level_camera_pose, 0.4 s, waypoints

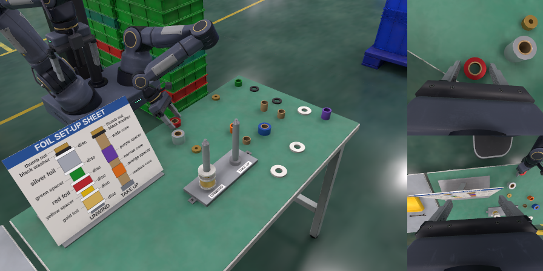R -391 485 917, 0 100 0, 68 0 73, 110. L -160 879 1166, 55 82 -15, -26 0 -96, 68. Base. Camera 1699, -3 64 77, 100 4 0
R402621479500600500568500573110 L460720542555582485474500404068 B500500500

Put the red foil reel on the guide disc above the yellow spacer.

L460720541555582485474500404044
